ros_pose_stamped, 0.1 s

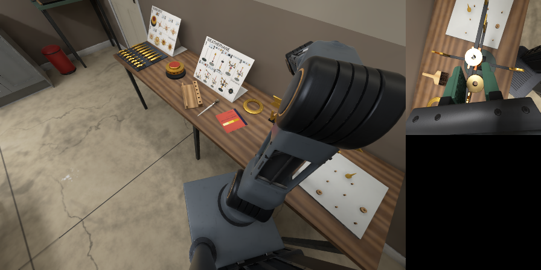R 287 -325 391, -39 -51 -77, -79 61 -1, 28. Base. Camera 8 151 786, 52 -12 -84, -22 -98 0
pose: {position: {x: 0.2872, y: -0.3245, z: 0.3909}, orientation: {x: 0.415, y: -0.844, z: 0.153, w: 0.304}}
gripper: {position: 0.0284}
base: {forward: 0.0000, left: 0.0000, turn_left: 0.000}

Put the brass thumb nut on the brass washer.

pose: {position: {x: 0.2806, y: -0.3349, z: 0.3903}, orientation: {x: 0.415, y: -0.844, z: 0.153, w: 0.304}}
gripper: {position: 0.0003}
